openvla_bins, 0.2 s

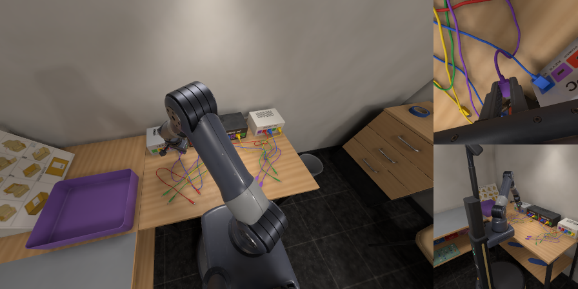R -196 40 831, 7 45 89, -94 -27 21, 15. Base. Head -12 53. Camera 770, 0 -61 -80

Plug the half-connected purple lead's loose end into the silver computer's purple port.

100 125 132 136 90 76 0 128 128 128 128 128
